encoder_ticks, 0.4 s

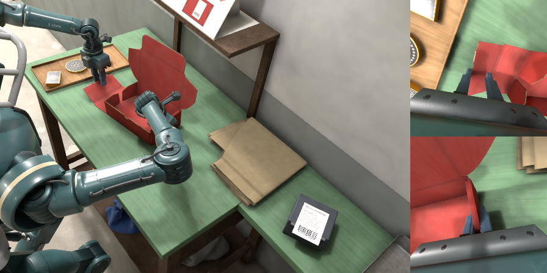R joints 103 34 -109 101 -112 64 73, 561 -124 826, 52 2 -86, 4 -100 0, 9. L joints 116 39 -122 86 -64 72 42, 521 217 845, 1 -11 -99, 6 -99 11, 31. Torso joints 241. Base. Camera -112 -774 1780, 56 41 -72, 67 -73 11
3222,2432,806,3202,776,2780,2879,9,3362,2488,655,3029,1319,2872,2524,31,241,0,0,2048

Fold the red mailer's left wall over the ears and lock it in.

3210,2432,795,3212,732,2767,2912,0,3377,2455,680,3014,1345,2897,2540,30,240,0,0,2048
